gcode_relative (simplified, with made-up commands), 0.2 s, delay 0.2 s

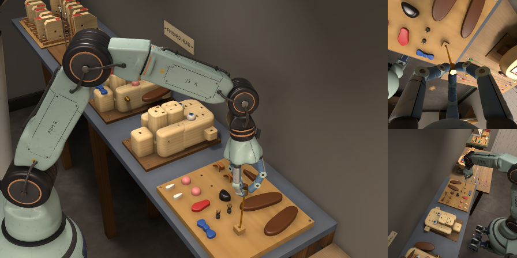R 460 -242 162, 1 -21 -98, 14 -97 21, 13, tips 0 -13 146, 13 7 146, -13 7 146. Base. Camera -16 -933 957, 35 73 -59, 91 -42 2

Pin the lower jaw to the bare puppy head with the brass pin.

G91 G1 X-0.6 Y2.8 Z12.4 A5.0 B0.5 C0.0 S0.1
